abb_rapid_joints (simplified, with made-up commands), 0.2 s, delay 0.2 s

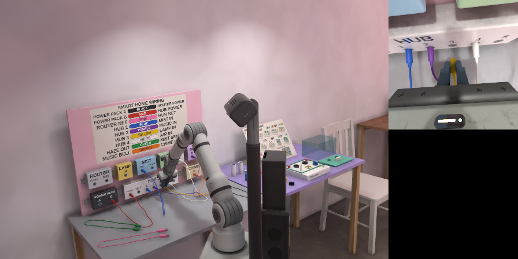R joints 46 34 97 9 19 -14, 535 -470 830, 38 -32 -87, -64 -77 0, 11. Torso joints 361. Base. Camera -231 1455 1691, 27 -93 -25, -96 -26 -6
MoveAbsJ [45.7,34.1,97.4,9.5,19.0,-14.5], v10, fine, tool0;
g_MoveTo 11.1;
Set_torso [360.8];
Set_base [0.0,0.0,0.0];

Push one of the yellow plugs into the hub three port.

MoveAbsJ [45.7,36.0,94.1,9.0,20.3,-13.9], v80, fine, tool0;
g_MoveTo 0.0;
Set_base [0.1,0.0,0.0];
